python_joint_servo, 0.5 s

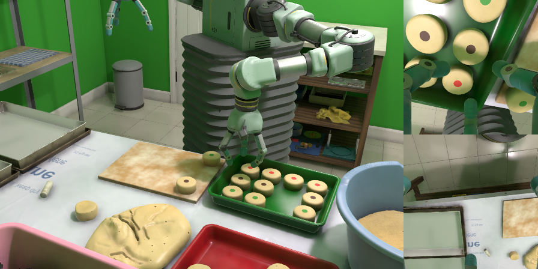R joints 111 21 -84 97 -113 126 125, 449 -56 333, 0 0 -100, 0 100 0, 142, tips 0 -82 147, 71 41 147, -71 41 147. L joints 64 88 -75 113 -125 96 -13, 347 490 76, 0 0 -100, 99 -17 0, 57, tips 0 37 147, 31 -18 146, -32 -18 146. Torso joints 333. Base. Camera 963 1282 649, -47 -76 -45, -86 52 2
right.servo_j([1.941, 0.363, -1.458, 1.687, -1.968, 2.198, 2.179])
right.gripper.move(0.142)
right.move_thumb(0.000, -0.082, 0.147)
right.move_index(0.071, 0.041, 0.147)
right.move_middle(-0.071, 0.041, 0.147)
left.servo_j([1.112, 1.530, -1.305, 1.975, -2.174, 1.671, -0.225])
left.gripper.move(0.057)
left.move_thumb(0.000, 0.037, 0.147)
left.move_index(0.031, -0.018, 0.146)
left.move_middle(-0.032, -0.018, 0.146)
torso.move(0.333)
base.move(0.000, 0.000, 0.000)

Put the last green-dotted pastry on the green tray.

right.servo_j([1.942, 0.362, -1.457, 1.688, -1.967, 2.199, 2.181])
left.servo_j([1.195, 1.303, -1.375, 2.130, -2.302, 1.781, -0.189])
left.gripper.move(0.061)
left.move_thumb(0.000, 0.038, 0.147)
left.move_index(0.034, -0.020, 0.146)
left.move_middle(-0.034, -0.019, 0.146)
